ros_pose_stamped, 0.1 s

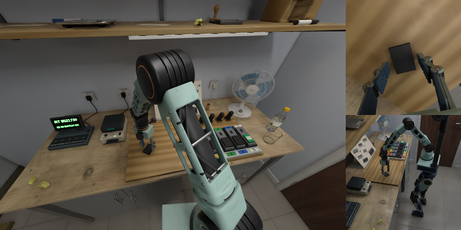R 427 266 68, 0 0 -100, -43 -90 0, 64. Base. Camera 4 130 703, 74 -4 -67, -5 -100 0
pose: {position: {x: 0.4266, y: 0.2658, z: 0.0683}, orientation: {x: 0.976, y: -0.218, z: 0.000, w: 0.002}}
gripper: {position: 0.0642}
base: {forward: 0.0000, left: 0.0000, turn_left: 0.000}

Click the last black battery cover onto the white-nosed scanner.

pose: {position: {x: 0.4270, y: 0.2657, z: 0.0648}, orientation: {x: 0.976, y: -0.218, z: 0.000, w: 0.002}}
base: {forward: 0.0001, left: 0.0000, turn_left: 0.000}
